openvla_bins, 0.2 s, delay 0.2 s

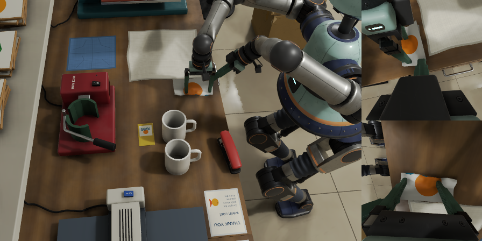R 67 -120 1459, -3 60 80, -100 4 -7, 80. L 130 -168 1469, -67 43 61, 4 -80 60, 0. Camera 1105, 3 -60 -80

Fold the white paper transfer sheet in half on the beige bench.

128 128 128 128 128 128 255 127 135 134 128 128 128 1
